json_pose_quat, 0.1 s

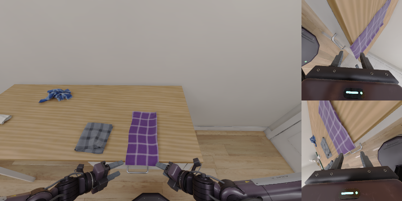R 281 -54 869, 45 57 -69, -39 -57 -73, 53. L 287 155 855, 47 -66 -58, 54 -31 79, 53. Base. Head 0 45. Camera 133 0 1477, 71 0 -71, 0 -100 0
{"right": {"position": [0.281, -0.054, 0.869], "rotation": [0.371, -0.875, 0.280, -0.138], "gripper": 0.053}, "left": {"position": [0.287, 0.155, 0.855], "rotation": [0.451, 0.804, 0.379, 0.081], "gripper": 0.053}, "base": [0.000, 0.000, 0.000], "head": [-0.002, 0.786]}

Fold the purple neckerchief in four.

{"right": {"position": [0.282, -0.051, 0.856], "rotation": [0.418, -0.840, 0.302, -0.171]}, "left": {"position": [0.285, 0.154, 0.845], "rotation": [0.473, 0.791, 0.366, 0.127]}, "head": [-0.001, 0.786]}
